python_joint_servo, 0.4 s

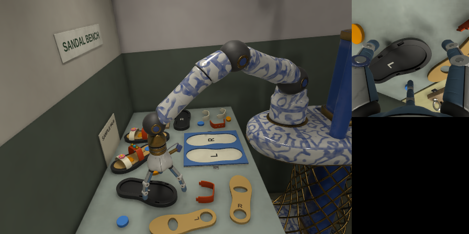R joints -34 58 -14 72 15 52 -86, 579 252 55, 0 0 -100, -23 97 0, 142, tips 0 -79 147, 68 39 147, -68 39 147. Torso joints 571. Base. Camera 453 885 638, 8 -89 -44, -100 -4 -9
arm.servo_j([-0.593, 1.015, -0.245, 1.256, 0.264, 0.899, -1.503])
arm.gripper.move(0.142)
arm.move_thumb(0.000, -0.079, 0.147)
arm.move_index(0.068, 0.039, 0.147)
arm.move_middle(-0.068, 0.039, 0.147)
torso.move(0.571)
base.move(0.000, 0.000, 0.000)

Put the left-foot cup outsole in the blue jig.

arm.servo_j([-0.576, 1.077, -0.237, 1.186, 0.264, 0.903, -1.502])
arm.gripper.move(0.141)
arm.move_thumb(0.000, -0.078, 0.147)
arm.move_index(0.068, 0.040, 0.146)
arm.move_middle(-0.068, 0.040, 0.146)
